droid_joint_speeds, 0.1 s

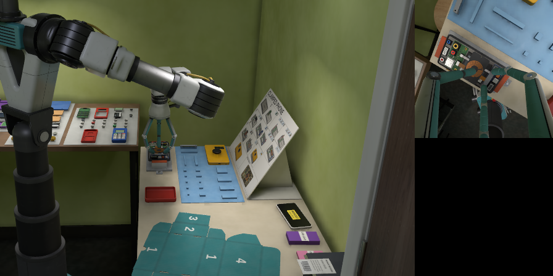R joints 55 49 -74 105 -117 78 14, 464 -141 866, 10 9 -99, -75 -64 -13, 39, tips 0 -27 199, 22 13 199, -22 13 199. Torso joints 460. Base. Camera -912 -1261 1677, 77 50 -39, 56 -82 4

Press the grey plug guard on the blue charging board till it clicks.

[-0.04, -0.01, -0.02, -0.05, -0.03, -0.06, -0.03, 0.74, 0.000, 0.000, 0.000, 0.000, 0.000, 0.000, 0.000, 0.000, 0.000, 0.000, 0.000, 0.000, 0.00]
